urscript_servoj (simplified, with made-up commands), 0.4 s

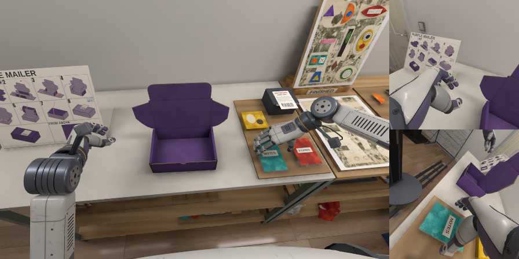R joints 47 68 -67 89 114 -64 -84, 457 -341 905, 0 0 -100, 1 100 0, 96, tips 15 -14 121, 21 110 122, 4 111 122, -12 111 120, -28 108 100. L joints -6 11 1 139 1 -74 63, 487 231 1041, 53 -42 -73, -72 -68 -13, 30, tips 15 -24 124, 24 -69 126, 6 -69 125, -10 -40 67, -21 -39 60. Torso joints 797. Base. Head -6 52. Camera 125 -7 1501, 61 -6 -79, -10 -100 0
right: servoj([0.8204, 1.1823, -1.1769, 1.5505, 1.9843, -1.1098, -1.4748])
right: rq_move(0)
right: set_thumb([0.015, -0.014, 0.121])
right: set_index([0.021, 0.110, 0.122])
right: set_middle([0.004, 0.111, 0.122])
right: set_ring([-0.012, 0.111, 0.120])
right: set_little([-0.028, 0.108, 0.100])
left: servoj([-0.1107, 0.1967, 0.0159, 2.4225, 0.0250, -1.2837, 1.0945])
left: rq_move(175)
left: set_thumb([0.015, -0.024, 0.124])
left: set_index([0.024, -0.069, 0.126])
left: set_middle([0.006, -0.069, 0.125])
left: set_ring([-0.010, -0.040, 0.067])
left: set_little([-0.021, -0.039, 0.060])
set_torso([0.797])
set_base([0.000, 0.000, 0.0000])
set_head([-0.0989, 0.9063])

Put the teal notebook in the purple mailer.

right: servoj([0.7765, 1.1371, -1.1815, 1.4851, 1.9772, -1.0815, -1.5346])
right: set_thumb([0.015, -0.016, 0.121])
right: set_index([0.021, 0.109, 0.122])
right: set_middle([0.004, 0.109, 0.123])
right: set_ring([-0.012, 0.110, 0.120])
right: set_little([-0.028, 0.107, 0.100])
left: set_ring([-0.010, -0.041, 0.066])
set_base([0.000, 0.000, 0.0002])
